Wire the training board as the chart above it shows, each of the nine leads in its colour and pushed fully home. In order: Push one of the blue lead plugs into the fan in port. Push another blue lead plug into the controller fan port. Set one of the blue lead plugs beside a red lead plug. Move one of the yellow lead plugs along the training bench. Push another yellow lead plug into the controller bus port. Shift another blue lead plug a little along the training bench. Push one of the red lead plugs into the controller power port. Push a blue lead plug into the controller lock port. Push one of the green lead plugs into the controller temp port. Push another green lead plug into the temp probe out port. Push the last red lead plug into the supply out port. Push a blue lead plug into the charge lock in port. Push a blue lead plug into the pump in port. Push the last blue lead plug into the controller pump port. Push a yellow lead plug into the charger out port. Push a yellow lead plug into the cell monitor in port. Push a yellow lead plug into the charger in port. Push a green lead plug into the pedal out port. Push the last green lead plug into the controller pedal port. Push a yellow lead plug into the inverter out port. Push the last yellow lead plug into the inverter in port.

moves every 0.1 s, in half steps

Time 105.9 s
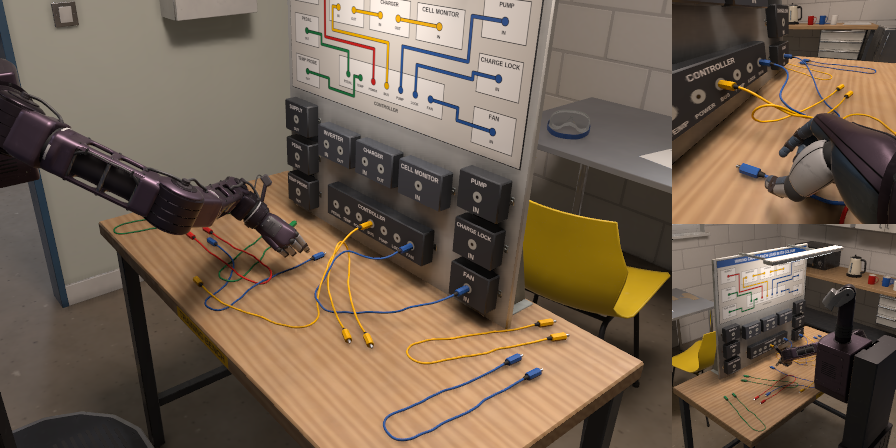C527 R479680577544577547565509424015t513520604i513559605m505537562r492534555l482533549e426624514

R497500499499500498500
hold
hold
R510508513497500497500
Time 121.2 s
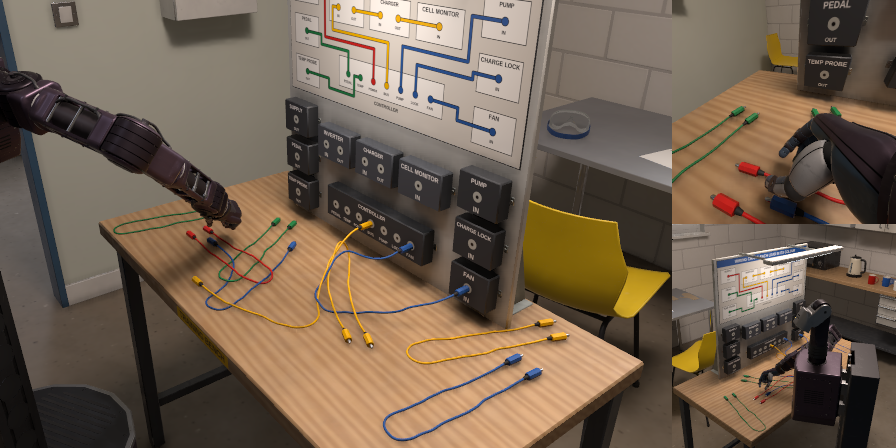C527 R426680610453576544575508566015t513520604i513559606m505536562r492534556l482533550e405601531

R499494503
R498494501
hold
hold
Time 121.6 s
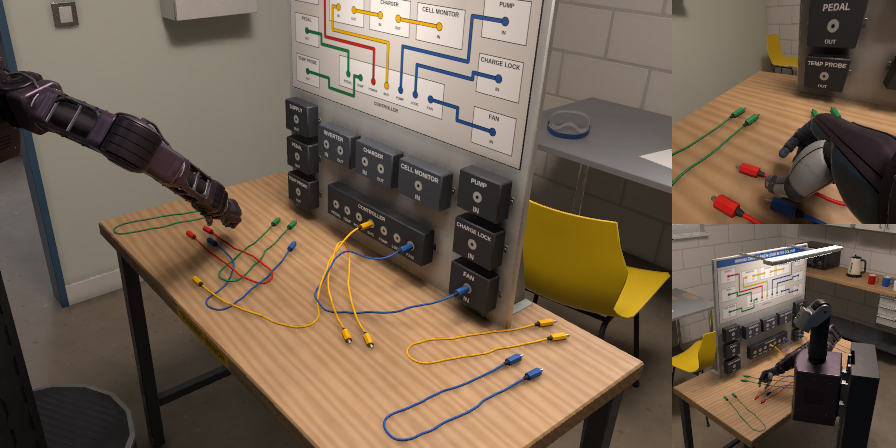C527 R426679610453576544575508566015t513520604i513559606m505536562r492534556l482533550e405601531

hold
B500500505
B500500518
B500500536
B499500551
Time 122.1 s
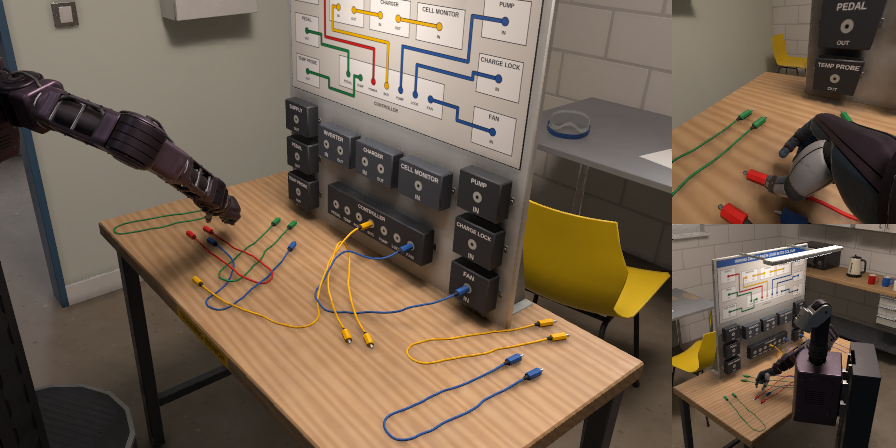C527 R423679616450576542571508570015t513520604i513559606m505536562r492534556l482533550e407601537

B499500559
B499500559
B500500553
B500500539
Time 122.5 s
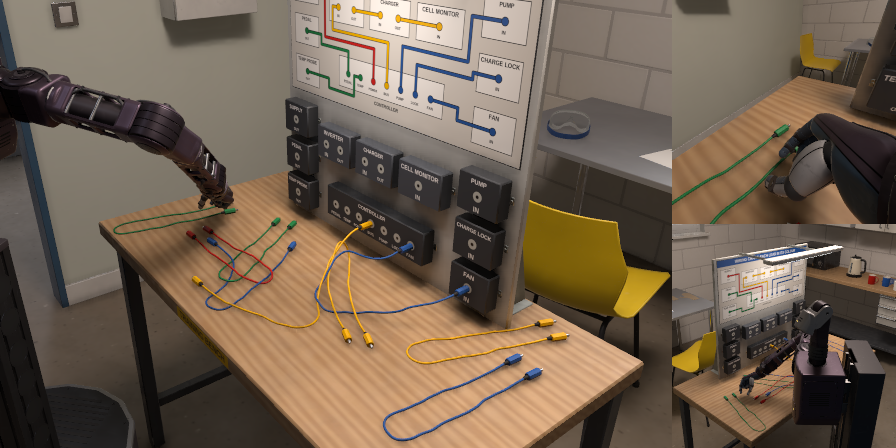C527 R414679637444576533558508581015t513520604i513559606m505536562r492534556l482533550e412601556

B500500521
hold
hold
hold
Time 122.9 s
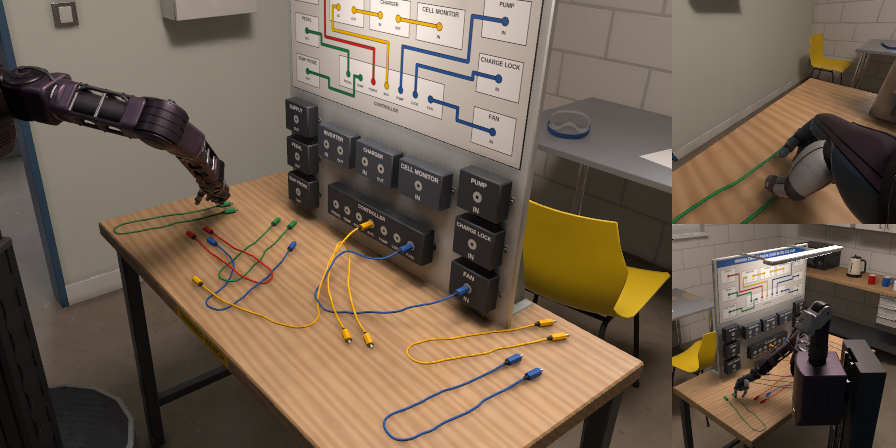C527 R411679641443576530555508583015t513520604i513559606m505536562r492534556l482533550e412601560

hold
hold
R509498476500506500500
R521496447498512501500e479504446
